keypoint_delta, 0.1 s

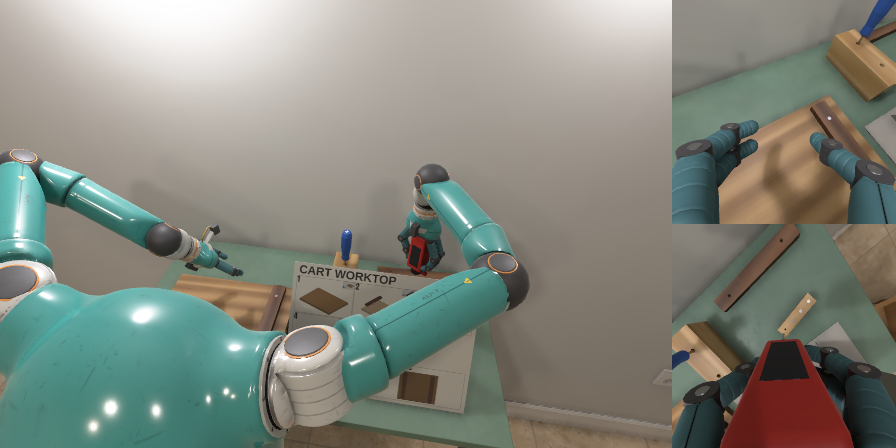R 230 671 766, 3 100 3, 71 0 -70, 35, tips 0 -26 144, 12 27 146, -12 27 146. L -262 745 805, 41 77 50, 78 0 -63, 56, tips 0 37 146, 12 -36 146, -12 -36 146. Base. Camera 886, 2 60 80, 100 -3 0

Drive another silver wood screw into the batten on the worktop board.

R526515498513500491488500508t500534484i500471490m500471490 L499501500504501497497501502t500501500i500500500m500500500 B500500500
